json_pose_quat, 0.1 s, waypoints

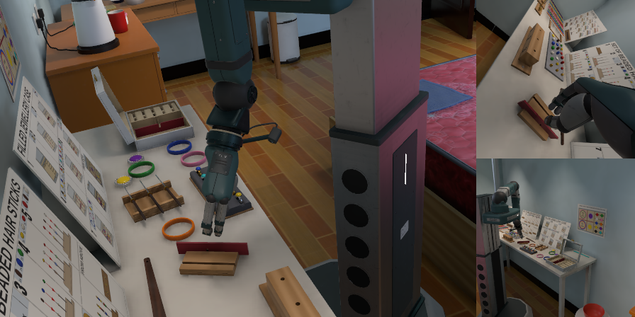R -8 475 76, 23 12 -97, -46 89 0, 13, tips 15 33 124, 21 61 126, 4 61 125. Base. Camera -571 1005 615, 60 -65 -47, -78 -62 -14
{"arm": {"position": [-0.008, 0.475, 0.076], "rotation": [0.127, -0.233, 0.964, 0.030], "gripper": 0.013, "thumb": [0.015, 0.033, 0.124], "index": [0.021, 0.061, 0.126], "middle": [0.004, 0.061, 0.125]}, "base": [0.000, 0.000, 0.000]}

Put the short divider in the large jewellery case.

{"arm": {"position": [-0.008, 0.475, 0.041], "rotation": [0.127, -0.235, 0.963, 0.031], "gripper": 0.014, "thumb": [0.015, 0.032, 0.124], "middle": [0.004, 0.062, 0.126]}}
